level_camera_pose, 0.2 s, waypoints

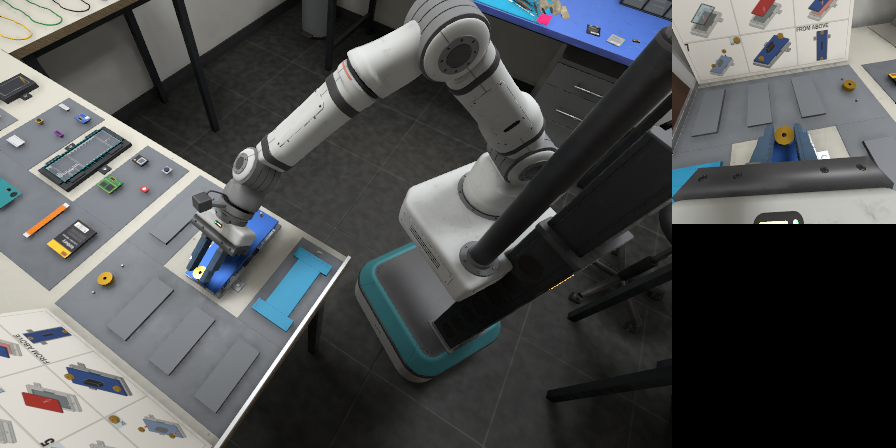R -217 641 280, -49 61 -62, -79 0 62, 27. Base. Camera 700, 6 85 52, 100 -7 0
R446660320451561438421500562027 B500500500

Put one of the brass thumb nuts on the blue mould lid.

R446662320451561438421500562019
